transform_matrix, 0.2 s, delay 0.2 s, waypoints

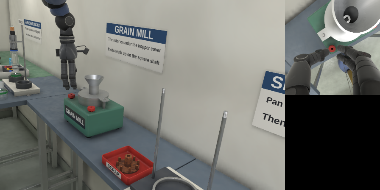R 697 75 178, 8 -5 -100, -55 -84 0, 21, tips 0 -20 174, 15 22 176, -15 24 176. Base. Camera 280 -866 482, 63 71 -31, 76 -64 9
matrix: 0.832 -0.550 0.076 0.697 -0.547 -0.835 -0.052 0.075 0.092 0.002 -0.996 0.178; gripper: 0.021; thumb: 0.000 -0.020 0.174; index: 0.015 0.022 0.176; middle: -0.015 0.024 0.176
base: 0.000 0.000 0.000

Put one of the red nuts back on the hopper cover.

matrix: 0.773 -0.634 0.005 0.698 -0.634 -0.773 -0.007 0.078 0.008 0.002 -1.000 0.159; gripper: 0.038; thumb: 0.000 -0.031 0.177; index: 0.015 0.029 0.178; middle: -0.015 0.029 0.179
